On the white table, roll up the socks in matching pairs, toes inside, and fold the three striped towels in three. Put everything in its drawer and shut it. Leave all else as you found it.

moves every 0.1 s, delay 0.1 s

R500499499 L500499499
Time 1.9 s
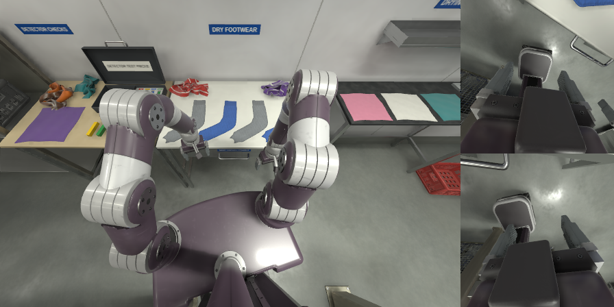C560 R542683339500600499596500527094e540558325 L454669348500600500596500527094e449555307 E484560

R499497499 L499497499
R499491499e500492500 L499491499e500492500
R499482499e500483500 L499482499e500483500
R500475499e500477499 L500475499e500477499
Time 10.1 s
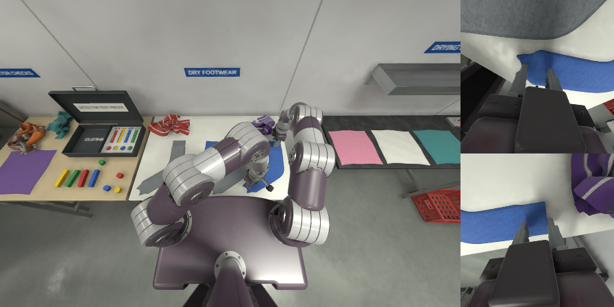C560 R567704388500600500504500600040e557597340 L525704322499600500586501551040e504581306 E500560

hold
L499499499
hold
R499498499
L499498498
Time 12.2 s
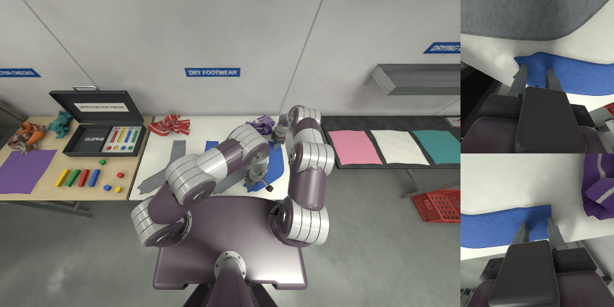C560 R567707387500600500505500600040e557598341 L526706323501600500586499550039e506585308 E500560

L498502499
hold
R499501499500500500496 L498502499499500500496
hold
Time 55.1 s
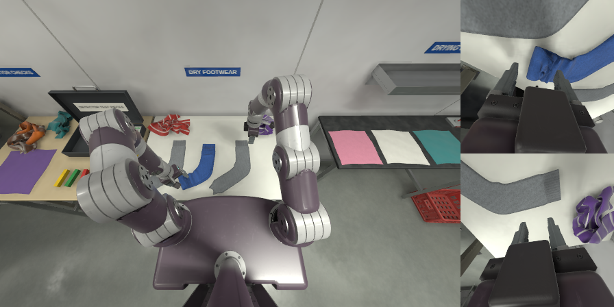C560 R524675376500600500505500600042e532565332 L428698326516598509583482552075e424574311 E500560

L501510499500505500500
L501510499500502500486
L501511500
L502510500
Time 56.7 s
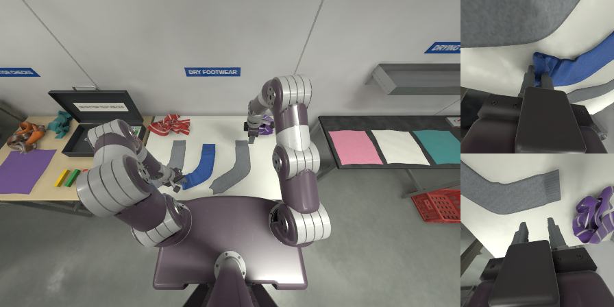C560 R524675376500600500505500600042e532565332 L430705327527595515584469545009e419582310 E500560

L503499500505500492500
L503499500505500492500
L503499500504500492500
L502499500503499495500
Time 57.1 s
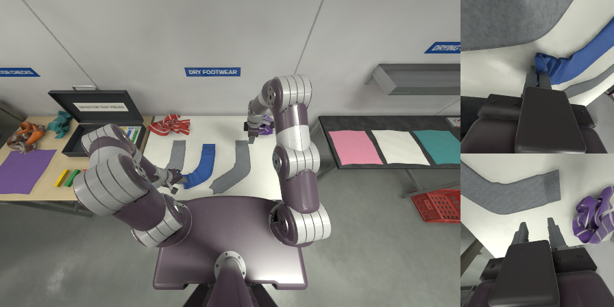C560 R525675376500600500505500600042e532565332 L431705328538590521579457543009e414585308 E500560

hold
hold
L500497499497500505500
L499494498494500511500
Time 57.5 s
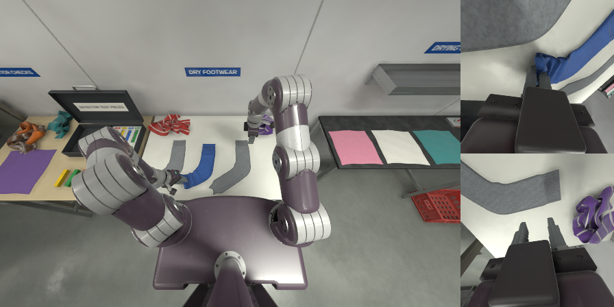C560 R525675376500600500505500600042e532565332 L432705328540589522578454543009e415585308 E500560

L499492498492500514500
L499493498492501514500
L499494499493501514500
L499494499493500514500
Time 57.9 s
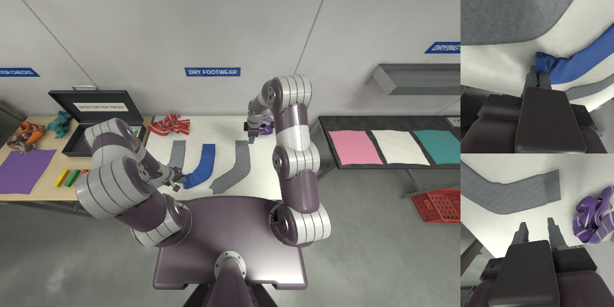C560 R524675376500600500505500600042e531565332 L431703327522597512585475546008e424578311 E500560

L500495499492499514500
L501496500492498513500
L502496500493498512500
L502496499493498512500
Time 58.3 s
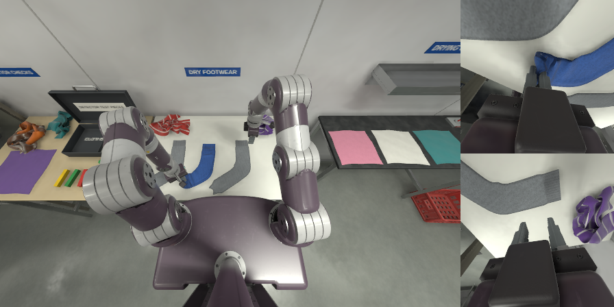C560 R524675376500600500505500600042e531565332 L431701328503600501587497549008e433574319 E500560

L502496500493498512500
L503496500492498512500
L504497500492498512500
L504498501493498513500
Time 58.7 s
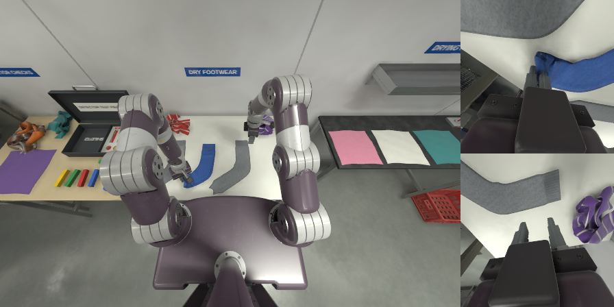C560 R524675376500600500505500600042e531565332 L431699328485598490584518551008e442573331 E500560

L504498501493498513500
L505497500493498512500
L504498499496498507500
hold
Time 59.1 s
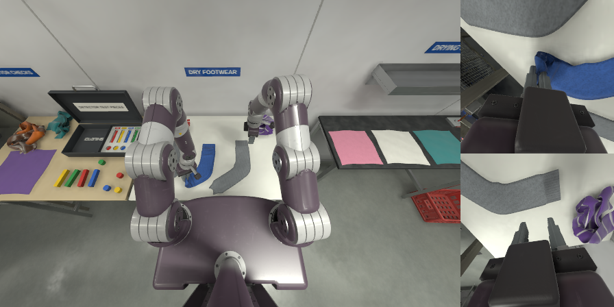C560 R524675376500600500505500600042e531565332 L433698328469593480578537551008e452576337 E500560

hold
hold
hold
L504500502497501506500
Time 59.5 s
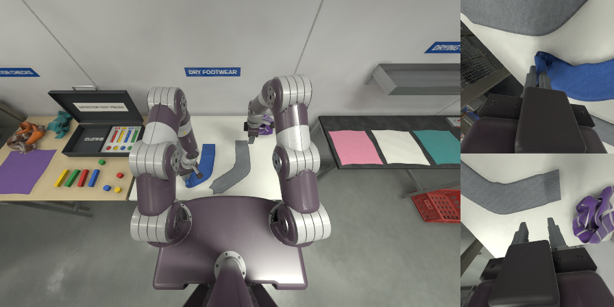C560 R524675376500600500505500600042e531565332 L433698328469593479577537551008e452576337 E500560

L508500504493501511500
L511500504491500514500
L511500505491500514500
L511501504491500513500
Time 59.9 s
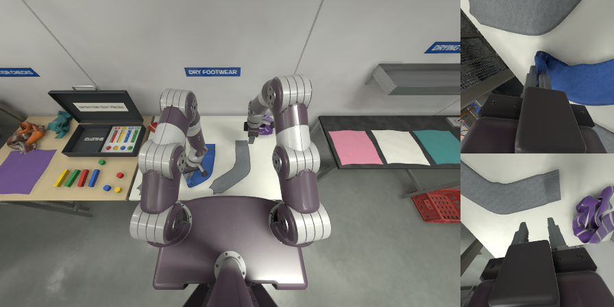C560 R524675376500600500505500600042e531565332 L437698330455584471570554547008e463582339 E500560

L510501504492500513500
L510503504492500513500
L510505503492500513500
L510507504492500513500
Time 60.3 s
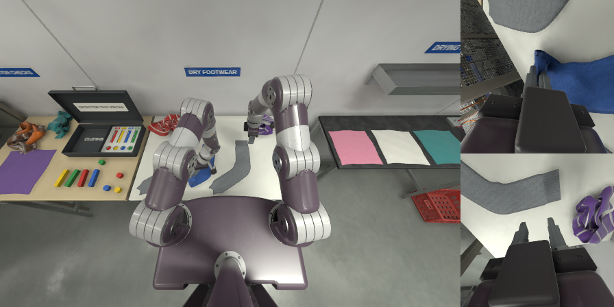C560 R524675376500600500505500600042e531565332 L441699332440570461558572539008e473594340 E500560

L510508504492500512500
L506505502495500507500
L502502499
hold
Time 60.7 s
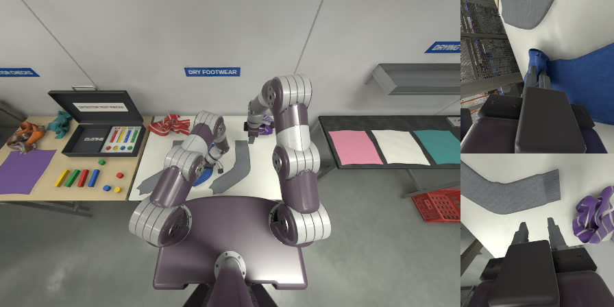C560 R524676376500600500505500600042e531564331 L445702334432557454548582532008e477604340 E500560

hold
hold
hold
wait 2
L497498498500500501504
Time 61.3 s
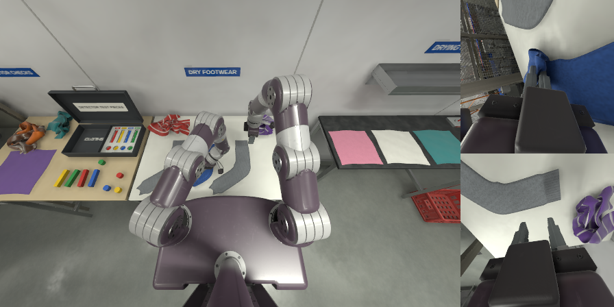C560 R524675376500600500505500600042e531565332 L445702334432558455548582532008e477603340 E500560

L495497497500500501516
L496495497500500500500
L500495499501500499507
L512490507502500497500
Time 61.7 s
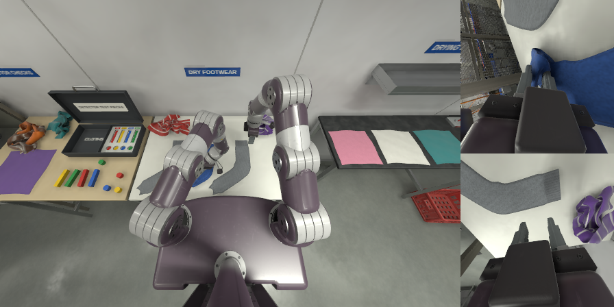C560 R524675376500600500505500600042e531565332 L444700333432557455548582532030e477601340 E500560

L522487514503500495506
L517487512506499492500
L507490506508497489506
L500492502509496487500
